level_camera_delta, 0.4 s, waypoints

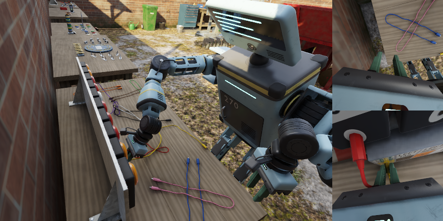R -126 647 520, -50 83 -25, -46 -1 89, 12. L 297 457 287, -8 100 -1, -5 1 100, 32. Base. Camera 686, 5 57 82, 100 -9 0

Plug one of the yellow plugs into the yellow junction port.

R494501497500500500488 L499500500 B499500500
